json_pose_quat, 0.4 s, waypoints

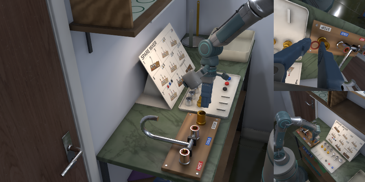R 417 172 97, -13 21 -97, -49 84 25, 26. Base. Camera -363 1015 924, 70 -45 -55, -58 -81 -8
{"arm": {"position": [0.417, 0.172, 0.097], "rotation": [0.036, 0.260, -0.958, -0.119], "gripper": 0.026}, "base": [0.000, 0.000, 0.000]}

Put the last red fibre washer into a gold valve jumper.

{"arm": {"position": [0.417, 0.225, 0.108], "rotation": [0.036, 0.260, -0.957, -0.124], "gripper": 0.000}}
